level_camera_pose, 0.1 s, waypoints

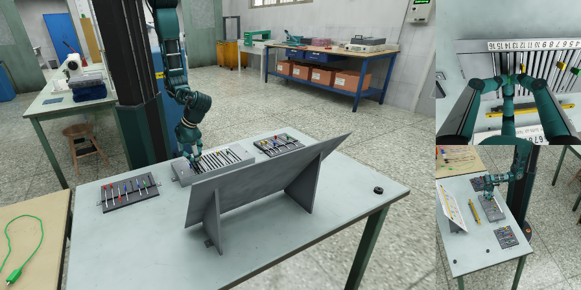R -121 494 798, 11 99 3, 99 -11 -9, 2, tips 0 -9 151, 10 6 153, -6 4 151. Base. Camera 1375, -3 48 88, 100 6 0
R470623450511599503599489491002t500500500i500500500m500500500 B500500500

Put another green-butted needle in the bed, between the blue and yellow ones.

R470625449508600502599492490000t500504499i495494496m504499498
